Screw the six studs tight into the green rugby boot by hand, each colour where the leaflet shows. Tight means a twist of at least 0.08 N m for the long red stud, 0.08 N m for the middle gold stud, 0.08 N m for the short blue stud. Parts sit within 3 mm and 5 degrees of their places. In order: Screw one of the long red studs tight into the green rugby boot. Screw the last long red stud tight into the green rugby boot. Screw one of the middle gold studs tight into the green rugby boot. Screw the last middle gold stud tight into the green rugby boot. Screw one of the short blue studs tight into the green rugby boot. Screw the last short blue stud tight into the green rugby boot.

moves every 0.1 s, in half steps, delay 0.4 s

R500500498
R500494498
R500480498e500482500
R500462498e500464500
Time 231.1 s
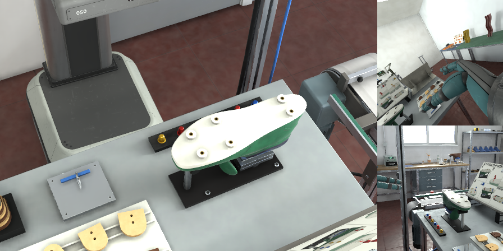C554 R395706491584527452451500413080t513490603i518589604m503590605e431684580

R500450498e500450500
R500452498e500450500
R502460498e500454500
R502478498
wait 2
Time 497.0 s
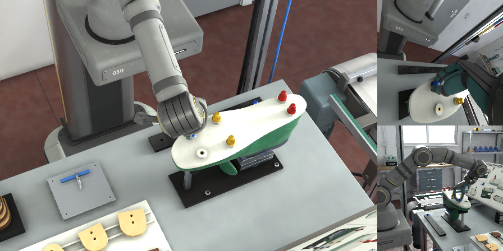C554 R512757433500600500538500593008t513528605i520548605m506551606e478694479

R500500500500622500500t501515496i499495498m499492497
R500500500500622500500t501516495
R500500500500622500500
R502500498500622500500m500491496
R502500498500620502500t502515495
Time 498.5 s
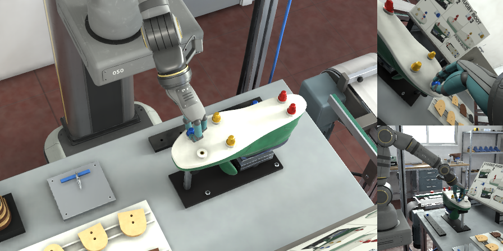C554 R512757433500600500544500410007t512529605i520547605m506551606e470672518

R500500496500600500500
R500500496500616500500
R498500496500622500500
R498500496500624502500
R498500496500624502500
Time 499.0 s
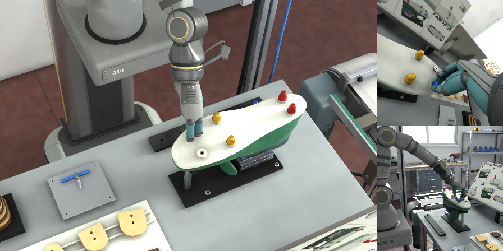C554 R513757433500600500492500400007t512530605i520547605m506551606e474673515

R498500496500624502500
R498500498502620500500
R498500498502588500500
R498500498502546500500
hold
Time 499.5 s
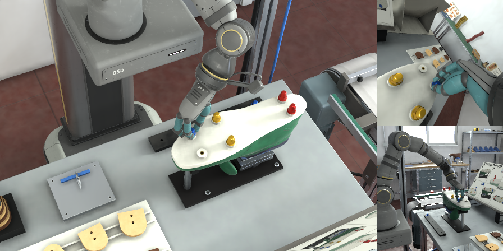C554 R513757433500600500413500450007t513529605i520547605m505551606e486681500

hold
R498500500t502512496
R498500502500496500500t501505499i499498500m500497499
R498500502500484500500t500499500i500501500m500501500
R498500502500466500500t500499500
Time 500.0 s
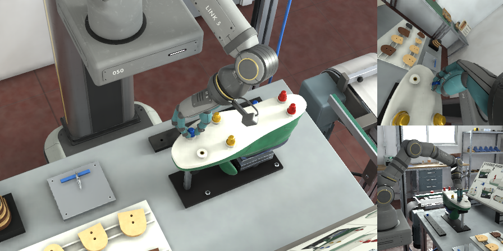C554 R512757433500600500400500497007t513529605i520547605m505551606e491686493

R498500502500434500500t500499500i500502500m500503500
R498500500500406500500t500498500i500502500m500503500
R498498500500388500500t499496500i500505500m500505500
R498498500502382500500t499494499i500507500
R500498502500382500500
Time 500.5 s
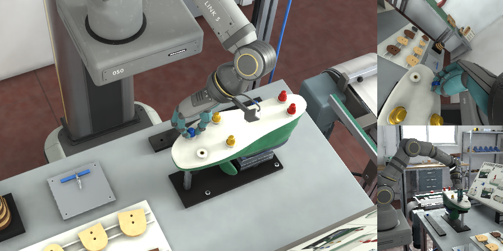C554 R512757433500600500403500476011t513527605i520549605m505552606e489683497

R500500500500382500500t500498499
R500500500500386500500
R498500500502390498500t500501500
R498498500500406498500
R498496498498424498500
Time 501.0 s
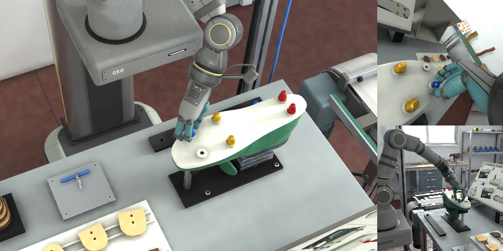C554 R512758433500600500459500409023t513521604i520556605m505557606e477674512

R498496496498436498500
R498500496500440500500
R498500496500440500500
R500500498500438500500
R500498498500436500500
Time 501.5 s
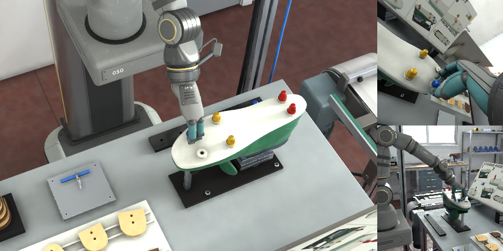C554 R512757434500600500530500404022t513522604i520557605m505557606e471672518

R502498498500430498500
R502498498500412498500
R502500498500396498500
R500500498500384498500
R498500500500382500500
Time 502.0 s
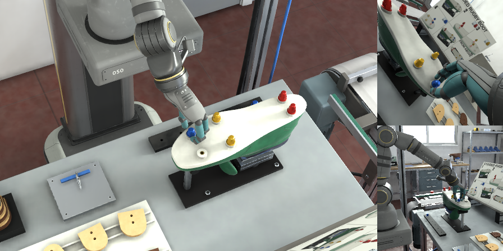C554 R512757433499600500571501430022t513522604i520557605m505557606e470673515

R498500500500380500500
R498500500500380500500
R498502498502382500500
R498502498502382500500
R498500500502382500500
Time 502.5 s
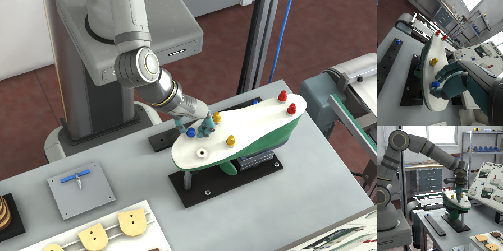C554 R512757433500600499599500511022t513522604i520557605m505557606e471679497

R498500500500392500500
R500500500500430502500
R500500500500468502500
hold
hold
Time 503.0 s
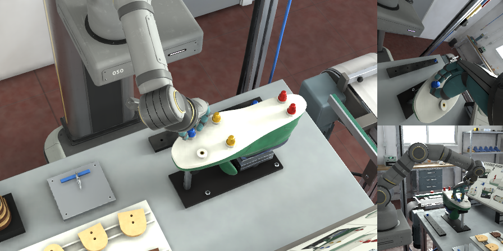C554 R512757433501600500550500587022t513522604i520557605m505557606e476692480

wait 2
Ri500499500m500498499
Rt500504500i500495500m500494499
hold
Rt500504500i500495500m500495500
Rt500504500i500495500m500496500
Ri500495500m500496500
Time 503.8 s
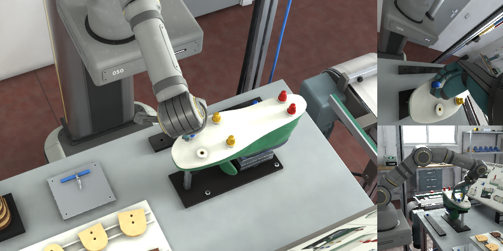C554 R512757433500600500537500593021t513522604i520556605m505556605e478694479

Rt500502500i500494500m500501500
Rt500499500i500494500m500501500
Rt500501500i499497500m500499500
Rt500507498i498497498m500496499
Rt501511497i498495497m500494498
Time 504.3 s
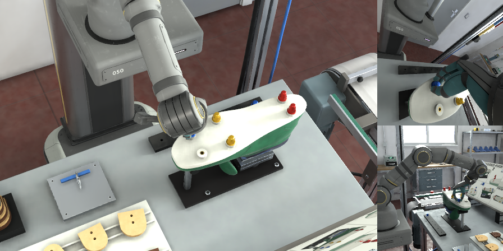C554 R512757433500600500538500593010t513526605i520548606m505550606e478694479

Rt501514496i498493497m499493497
Rt501513496m499492497
R500500498500528500500
R502500500500568500500i499493497
R502500500500604500500
